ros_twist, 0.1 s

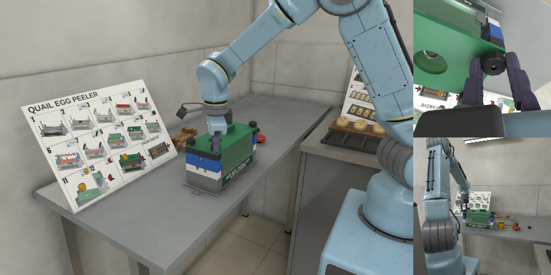R 508 124 150, 0 0 -100, -61 79 -1, 25. Base. Camera 109 756 474, 52 -77 -38, -83 -56 0

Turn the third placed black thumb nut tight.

twist: {linear: {x: -0.023, y: 0.003, z: 0.000}, angular: {x: 0.10, y: 0.02, z: -2.15}}
gripper: {position: 0.000}
cmd_vel: {linear: {x: 0.000, y: 0.000}, angular: {z: 0.00}}
